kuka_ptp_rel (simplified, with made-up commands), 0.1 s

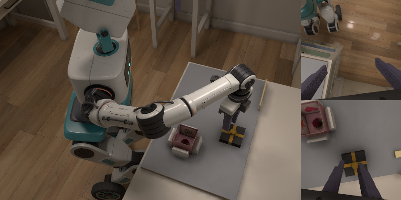R joints 127 33 -119 70 -59 95 -109, 534 -254 111, -1 0 -100, 64 77 -1, 36. L joints -9 140 39 89 142 -107 29, 356 305 270, 0 0 -100, 0 100 0, 128. Torso joints 200. Base. Camera 331 -881 1064, -8 61 -79, 100 4 -7

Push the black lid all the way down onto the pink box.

R: PTP_REL {A1 -1.29, A2 -0.33, A3 -0.13, A4 -0.55, A5 -0.22, A6 -1.00, A7 0.74}
